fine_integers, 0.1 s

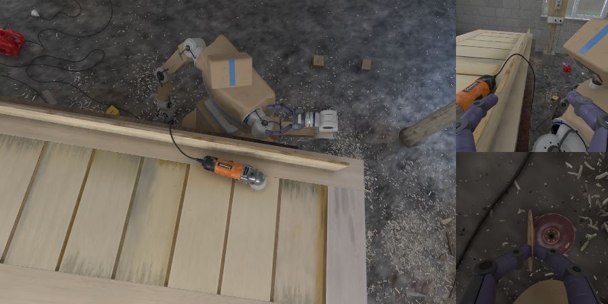R 305 -291 95, 9 -5 -99, -85 -53 -5, 0, tips 0 -7 145, 0 7 146. L 128 319 1007, 69 -66 -30, -67 -74 11, 92, tips 0 55 146, 0 -54 147. Camera 747 646 2216, -30 -24 -93, -79 60 10
30487,-29054,9520,27403,-15208,1591,0,0,-668,14507,0,717,14579,12831,31872,100660,20726,-7043,14565,9217,0,5472,14599,0,-5405,14676

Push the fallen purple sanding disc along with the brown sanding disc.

29613,-30113,9510,26360,-16751,1456,0,0,1406,13308,0,-2471,12481,12832,31871,100660,20726,-7039,14563,9190,0,5456,14602,0,-5370,14635
